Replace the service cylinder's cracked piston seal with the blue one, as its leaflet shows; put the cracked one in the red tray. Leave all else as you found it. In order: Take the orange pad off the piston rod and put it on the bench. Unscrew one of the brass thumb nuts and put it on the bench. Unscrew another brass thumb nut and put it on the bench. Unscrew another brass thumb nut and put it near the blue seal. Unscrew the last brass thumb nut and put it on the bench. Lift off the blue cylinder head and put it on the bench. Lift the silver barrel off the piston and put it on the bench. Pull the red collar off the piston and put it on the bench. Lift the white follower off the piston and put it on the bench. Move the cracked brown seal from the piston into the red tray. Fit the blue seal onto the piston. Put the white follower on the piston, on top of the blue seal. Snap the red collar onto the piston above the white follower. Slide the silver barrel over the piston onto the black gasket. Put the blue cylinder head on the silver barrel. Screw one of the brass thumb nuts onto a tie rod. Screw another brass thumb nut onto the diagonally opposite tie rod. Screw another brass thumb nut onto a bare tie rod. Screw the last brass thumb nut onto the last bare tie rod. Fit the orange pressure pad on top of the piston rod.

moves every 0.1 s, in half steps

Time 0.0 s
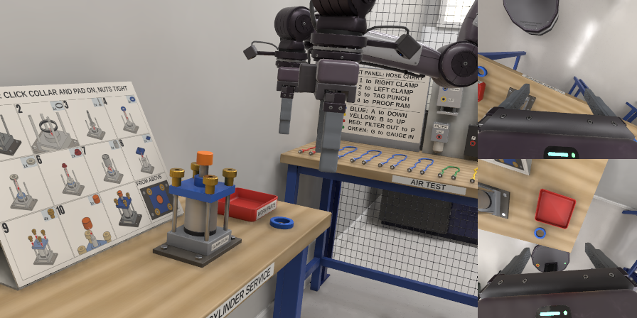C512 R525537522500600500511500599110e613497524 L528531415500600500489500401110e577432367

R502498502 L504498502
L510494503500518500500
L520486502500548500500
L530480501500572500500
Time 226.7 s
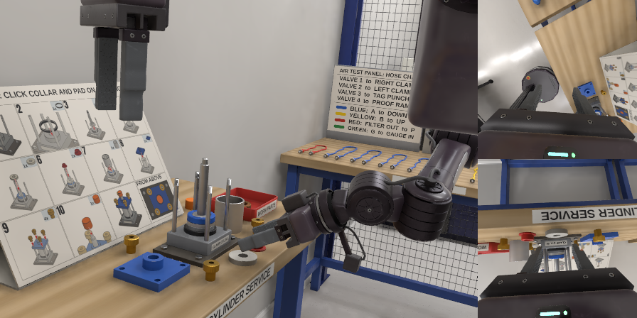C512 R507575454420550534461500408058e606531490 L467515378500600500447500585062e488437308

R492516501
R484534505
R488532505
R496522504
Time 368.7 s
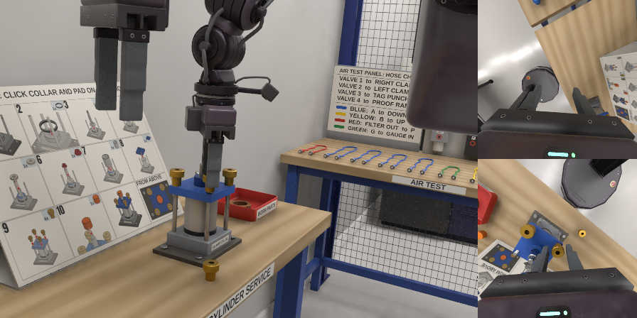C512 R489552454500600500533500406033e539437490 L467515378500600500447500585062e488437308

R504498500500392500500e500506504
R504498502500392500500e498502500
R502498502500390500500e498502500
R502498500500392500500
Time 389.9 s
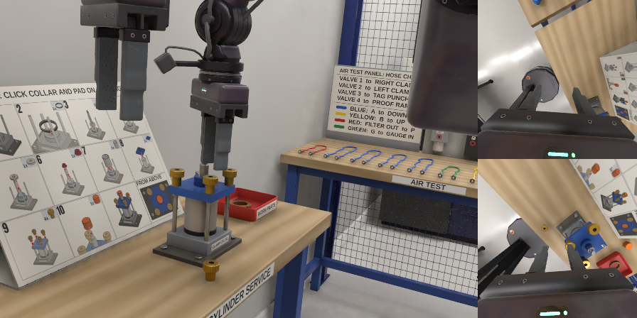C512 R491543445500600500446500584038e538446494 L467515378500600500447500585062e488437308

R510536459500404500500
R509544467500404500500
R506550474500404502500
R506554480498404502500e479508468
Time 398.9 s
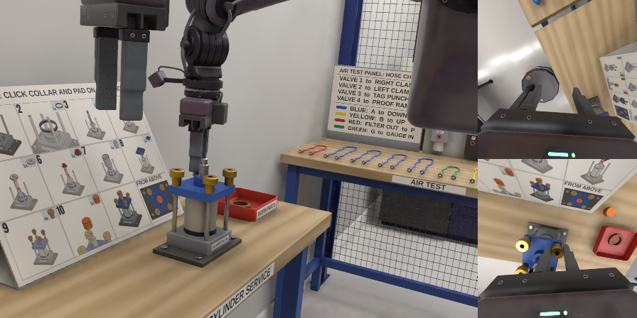C512 R483552476500600500520500598023e546456506 L467515378500600500447500585062e488437308

hold
R502500502500500500510
hold
hold
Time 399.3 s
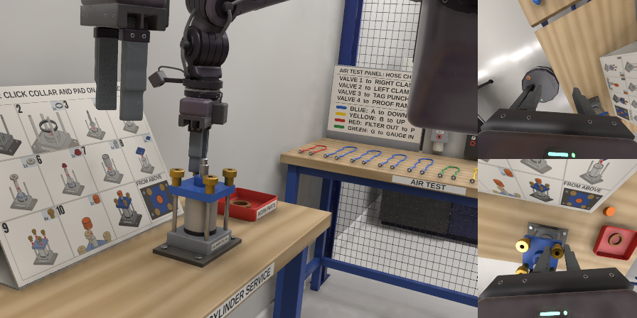C512 R482552476500600500521500598033e546456506 L467515378500600500447500585062e488437308

hold
R504500500500490500500
R504498498500452500500
R504498498500412500500e495478490
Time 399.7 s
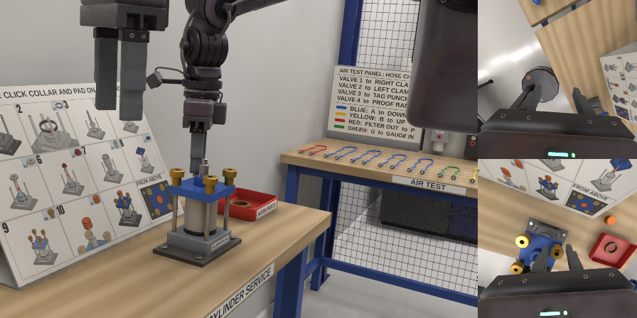C512 R482552476500600500496500600033e545456505 L467515378500600500447500585062e488437308

R504498500500394502500
R504498500500392500500e493474485
R502498500500392500500
R502498500500392500500
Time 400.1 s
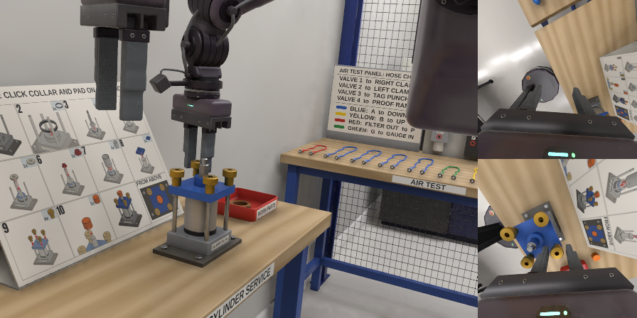C512 R482552476500600500431500572033e545449503 L467515378500600500447500585062e488437308

R504498500500392500500e492472481
R502498500500392502500e495486490
R502498500500392502500e498504500
R504500500500392500500
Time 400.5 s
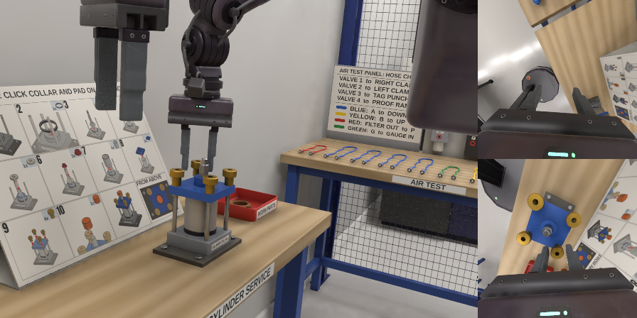C512 R482552476500600500401500487033e544446501 L467515378500600500447500585062e488437308

R504498502500392500500e494502495
R504498500500392500500e498504500
R504500500500392500500e496504498
R502498500500390502500e496504498
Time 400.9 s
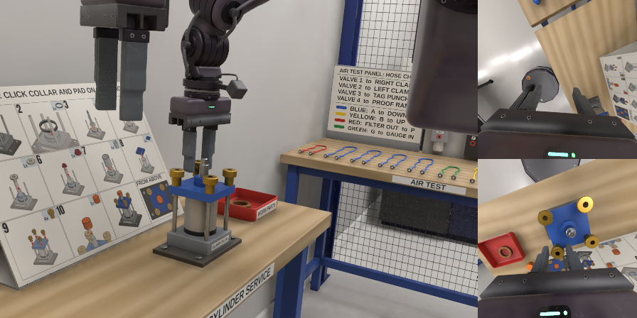C512 R483552476500600500443500418033e544446501 L467515378500600500447500585062e488437308

R502498500500390502500
R502498500500392500500e496502498
R504498500500392500500
R504500502500392500500e498502498
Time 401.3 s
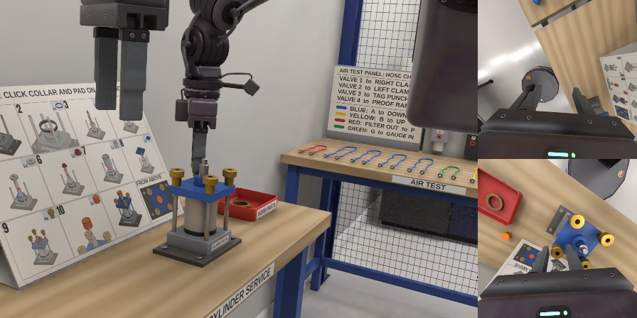C512 R483552476500600500523500403033e544445500 L467515378500600500447500585062e488437308

R502498502500392500500e498506500
R502498502500392500500e498504500
R504498500500390502500e498504500
R504500500500392500500e498506500
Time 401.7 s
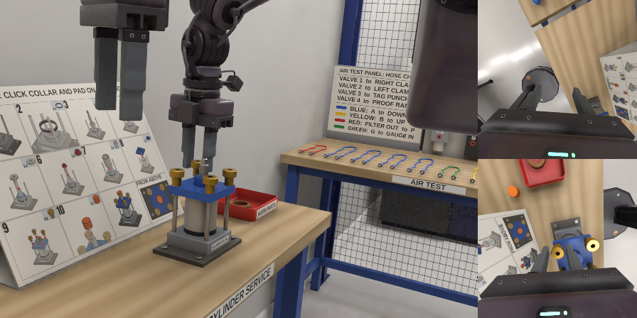C512 R483552476500600500588500452033e544445501 L467515378500600500447500585062e488437308

R504498500500392500500e496500496
R502498500500394500500
R502498500500404500500
R502498500500422500500
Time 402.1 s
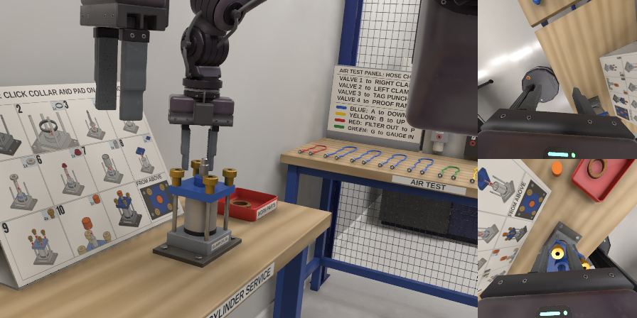C512 R482552476500600500597500525033e544443499 L467515378500600500447500585062e488437308

R504498500500454500500
hold
hold
hold
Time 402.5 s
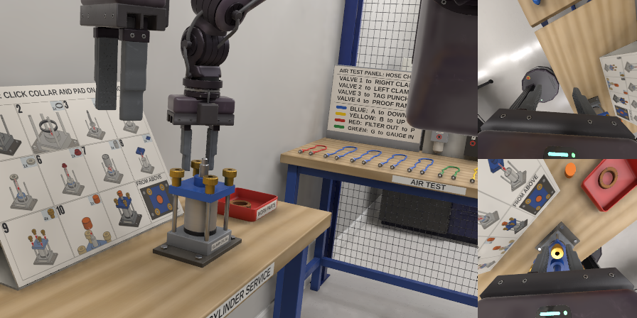C512 R483552476500600500593500538033e543441498 L467515378500600500447500585062e488437308

R502498500500500502467
hold
hold
hold
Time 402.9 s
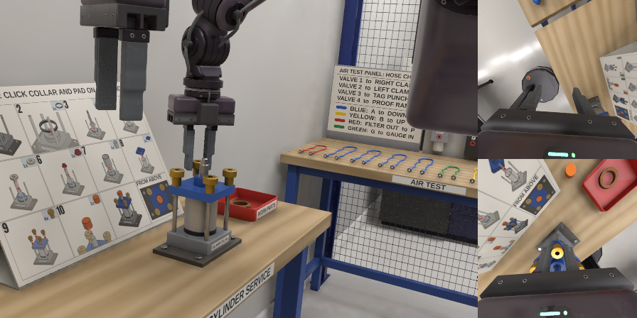C512 R483552476499600500593500538024e544441498 L467515378500600500447500585062e488437308

hold
hold
R502500500500526500500
R502500500500570500500
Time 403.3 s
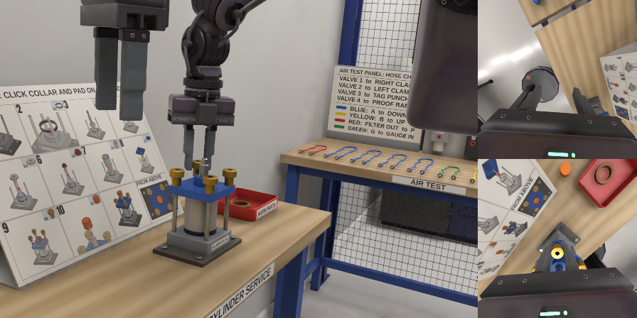C512 R483552476500600500597500523023e544442498 L467515378500600500447500585062e488437308

R502500500498598500500
R502500500498608500500
R502500500500610500500
R502500500500608500500
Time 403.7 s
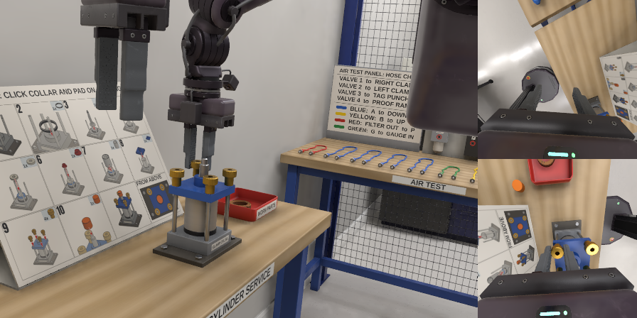C512 R483552476500600500583500445023e545448502 L467515378500600500447500585062e488437308

R502500500500608500500
R502500500500608500500
R502500500500608500500e501524508
R502500502500608500500
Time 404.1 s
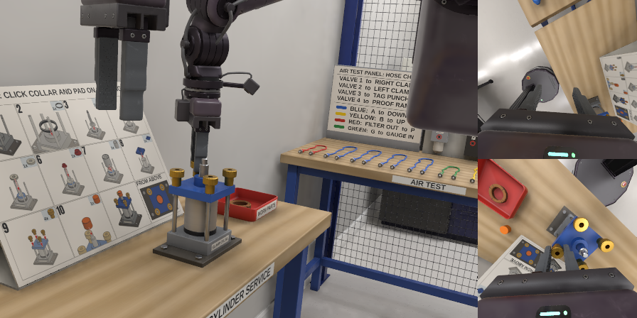C512 R483552476500600500515500401023e545454505 L467515378500600500447500585062e488437308

R502500502500610500500e500516504
R502500502500610502500e498506500
R502500502500608502500e496504498
R502500502500608500500e498500498
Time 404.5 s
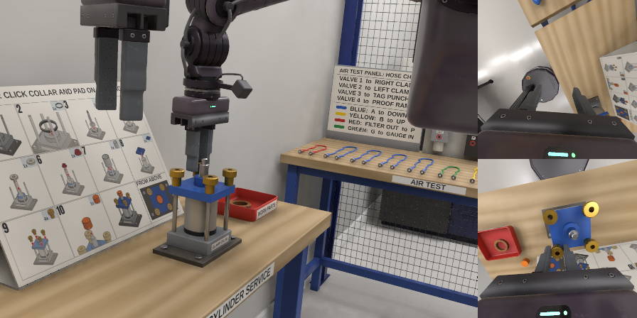C512 R483552476500600500445500416023e546456506 L467515378500600500447500585062e488437308

R502500502500610500500e498500498
R502500502500608500500e500500500
R502500502500608500500e498504500
R502500502500610500500e498506500
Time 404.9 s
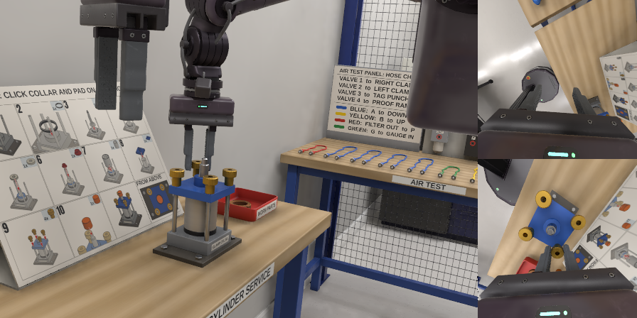C512 R483552476500600500400500495023e546456506 L467515378500600500447500585062e488437308

R502500502500608500500e498500498
R502500502500608500500e498500498
R502500502500610500500e496504498
R502500502500610500500e496504498
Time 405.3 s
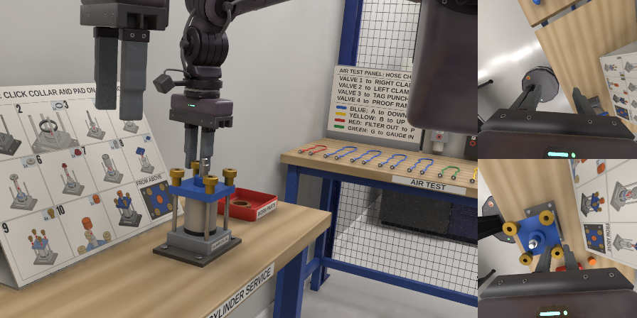C512 R482552476500600500422500563023e546457506 L467515378500600500447500585062e488437308

R504500502500608500500e498498498
R504500502500608500500e498498498
R504500502500602500500e496504498
R504500502500590500500e498498498
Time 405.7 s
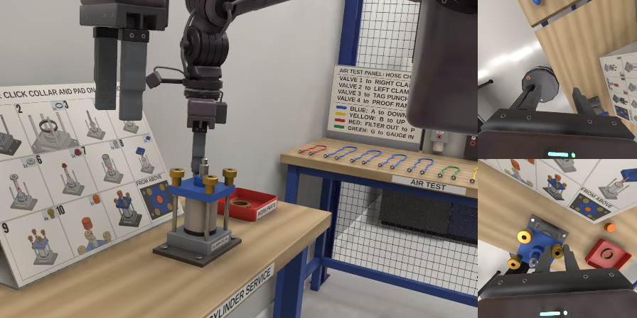C512 R482552476500600500500500600023e546456506 L467515378500600500447500585062e488437308

R504500502500564500500
R504500502500528500500
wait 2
R504500502500500500510
hold
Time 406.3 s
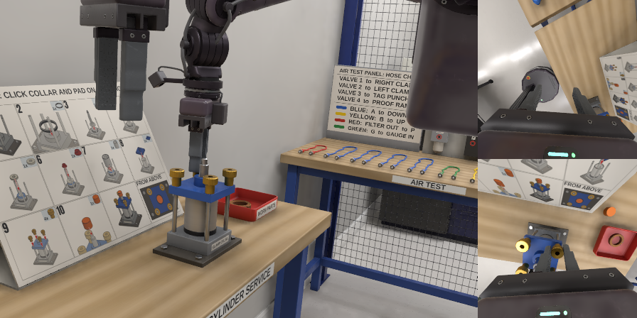C512 R482552476500600500521500598023e546456506 L467515378500600500447500585062e488437308

hold
hold
hold
hold
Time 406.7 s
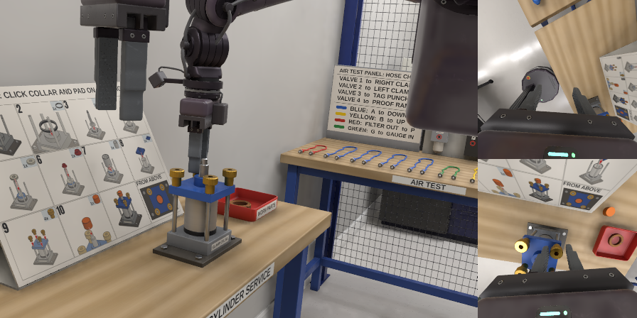C512 R483552477500600500521500598033e546456506 L467515378500600500447500585062e488437308

R502498498500492500500
R502498498500452500500
R502498500500412500500e493480489
R502498500500396502500
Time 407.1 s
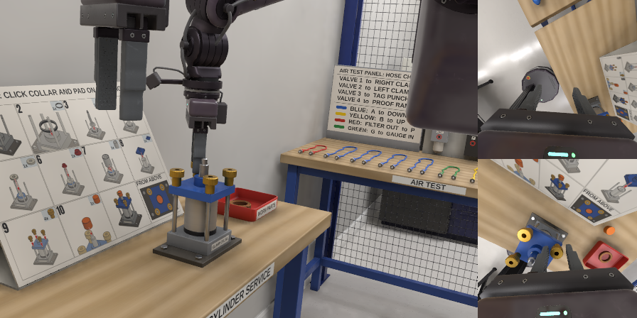C512 R482552477500600500476500597033e545454505 L467515378500600500447500585062e488437308

R504498498500392502500e493474485
R504498500500390500500
R502498500500392500500
R502498500500392500500e492472481
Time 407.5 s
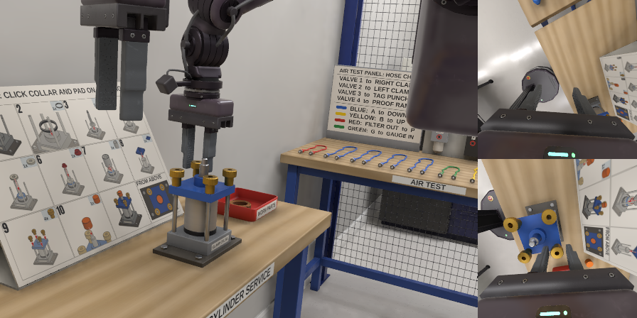C512 R482552476500600500412500547033e545449502 L467515378500600500447500585062e488437308

R504498500500392502500e493484487
R504498500500392502500e496496496
R504500500500390500500e496504498
R502498502502392500500e496504498
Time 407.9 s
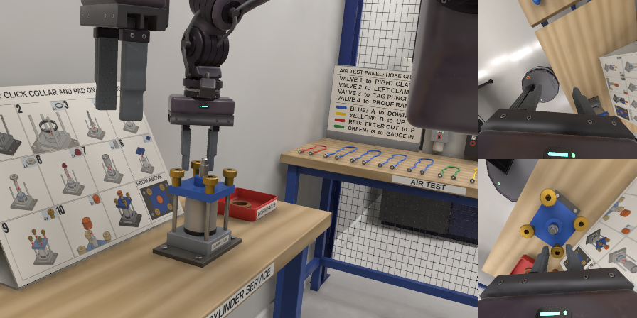C512 R483552476500600500406500466033e544446501 L467515378500600500447500585062e488437308

R502498500500392502500
R504500500500390500500e498504500
R504498500500392500500
R504498500500392500500e496502498
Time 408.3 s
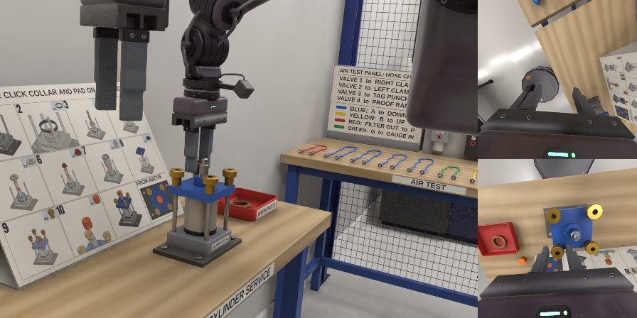C512 R483552476500600500452500412033e544445501 L467515378500600500447500585062e488437308

R502498500500392502500e498504500
R502500502500392502500e498500498
R504498502500392500500e496504498
R504498500500392500500e496508500
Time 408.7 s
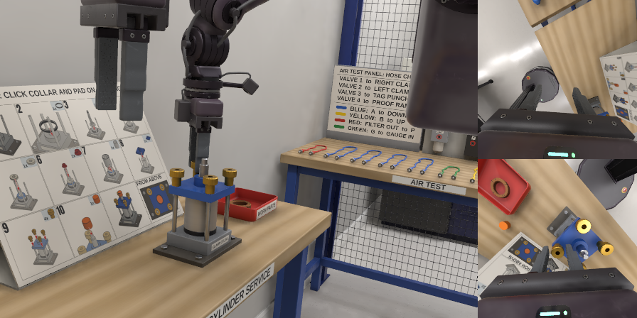C512 R483552476500600500542500409033e544445501 L467515378500600500447500585062e488437308

R502498500500392500500e496504498
R502498500500392500500e496504498
R504498500500390500500e496500496
R504500500500390502500e498500498
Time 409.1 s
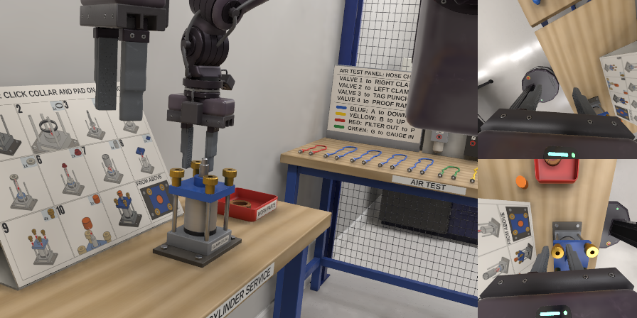C512 R482552476500600500596500471033e544445501 L467515378500600500447500585062e488437308

R502498500500394502500
R502498502500406500500
R504498500500422500500
R504498500500454500500
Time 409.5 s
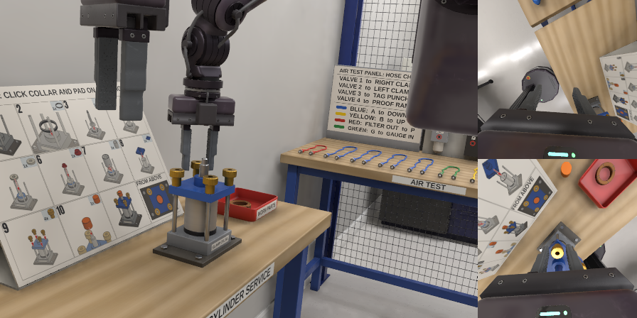C512 R482552476500600500594500535033e544442499 L467515378500600500447500585062e488437308

hold
hold
hold
R502500500500500500467
hold
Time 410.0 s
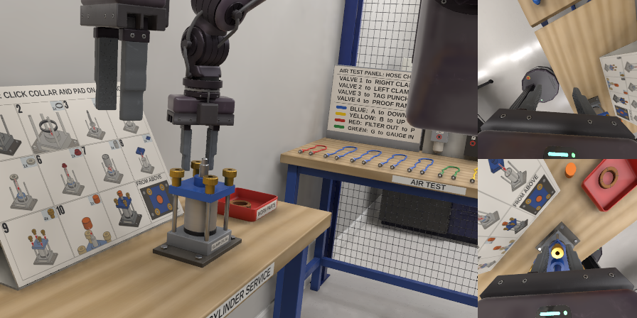C512 R482552476500600500593500538033e543442498 L467515378500600500447500585062e488437308

hold
hold
hold
hold
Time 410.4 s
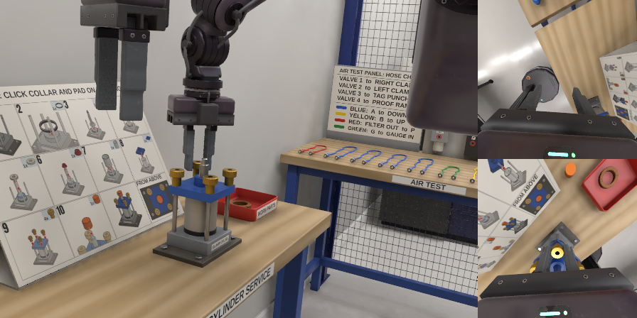C512 R483552476500600500593500538024e543442498 L467515378500600500447500585062e488437308

hold
hold
R502498502500526502500
R502498502500570502500
R502498502500598500500
